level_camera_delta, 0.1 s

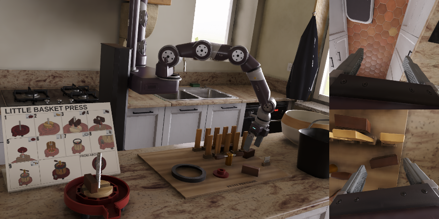R 483 552 1542, -15 98 15, 72 0 70, 88. L -150 271 2211, 0 100 0, -51 0 86, 94. Base. Camera 623, 2 26 97, 100 -10 0

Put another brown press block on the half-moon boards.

R497522504 L500500500500500500500 B500500500
